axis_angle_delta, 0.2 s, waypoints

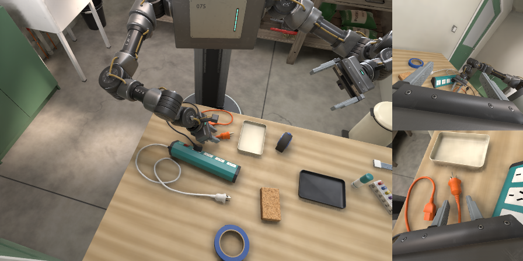R 513 7 825, -13 59 -80, 98 21 0, 40. L 538 305 1147, 42 -90 -7, -86 -42 30, 110. Base. Camera 1014 -47 1667, -53 -3 -85, -4 100 -1

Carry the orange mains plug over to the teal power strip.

right position: -0.1 0.4 -0.5; rotation: 0.79 -0.59 -0.14 0.2
left position: 0.0 0.0 0.0
base: 0.0 0.0 0.0
